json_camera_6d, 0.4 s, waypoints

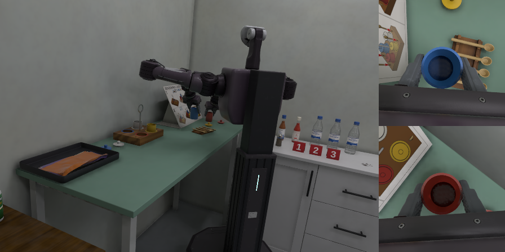R 153 -88 2150, -24 67 70, 95 0 33, 53. L 35 -100 1829, 21 71 67, 86 19 -48, 53. Base. Camera 489, 8 -96 -25
{"right": {"position": [0.153, -0.088, 2.150], "rotation": [-0.219, -0.745, 0.630, 0.945, -0.003, 0.326], "gripper": 0.053}, "left": {"position": [0.035, -0.100, 1.829], "rotation": [0.470, -0.676, 0.568, 0.857, 0.193, -0.478], "gripper": 0.053}, "base": [0.000, 0.000, 0.000]}

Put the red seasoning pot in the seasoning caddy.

{"right": {"position": [0.153, -0.094, 2.148], "rotation": [-0.219, -0.746, 0.629, 0.945, -0.002, 0.327], "gripper": 0.043}, "left": {"position": [0.035, -0.100, 1.830], "rotation": [0.470, -0.675, 0.568, 0.856, 0.194, -0.478], "gripper": 0.044}, "base": [0.000, 0.000, 0.000]}
